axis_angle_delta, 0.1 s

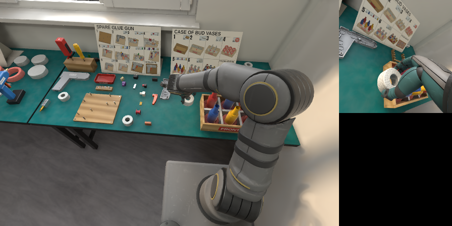R 472 110 189, 0 0 -100, 79 -61 0, 52, tips 13 6 104, 18 70 105, 3 70 106. Base. Head 4 57. Camera 9 164 770, 54 4 -84, 7 -100 0

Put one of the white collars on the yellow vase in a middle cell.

position: -0.6 -6.5 1.8; rotation: 0.00 0.05 -1.00 4.0; gripper: 3.7; thumb: 0.1 0.8 0.0; index: 0.0 -0.5 0.0; middle: 0.0 -0.2 0.0
base: 0.0 0.0 0.0
